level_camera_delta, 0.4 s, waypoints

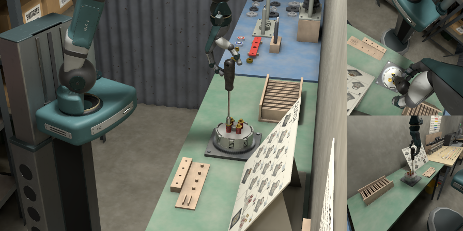R 159 739 1571, 56 78 -28, -68 63 38, 55, tips 15 12 125, 24 81 126, 6 82 125. Base. Camera 1041, -1 50 86, 100 2 0

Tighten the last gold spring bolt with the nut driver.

R499501498498450505500t500500500i500501500m500500501 B500500500
